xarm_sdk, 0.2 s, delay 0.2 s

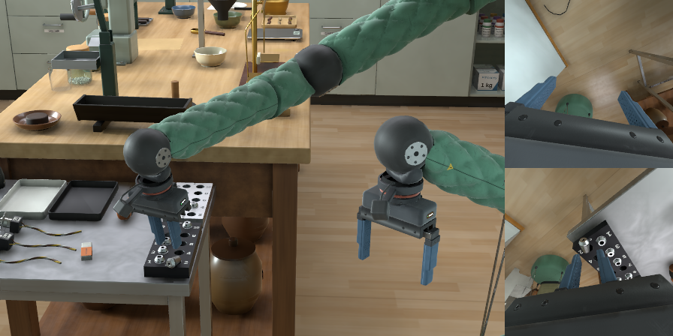R 976 -476 85, -22 -5 -98, 27 -96 -1, 28. L 887 -10 175, 0 0 -100, 0 -100 0, 110. Camera 1829 566 797, -67 -64 -39, -69 73 -1
right.set_servo_cartesian([976.3, -476.0, 85.0, -179.3, 12.8, 15.6])
right.set_gripper_position(216)
left.set_servo_cartesian([887.0, -10.3, 174.8, -179.8, 0.1, 0.0])
left.set_gripper_position(850)

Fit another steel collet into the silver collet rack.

right.set_servo_cartesian([988.0, -465.0, 69.0, -179.8, 14.2, 13.0])
left.set_servo_cartesian([886.4, -10.5, 175.3, -179.8, 0.1, 0.0])
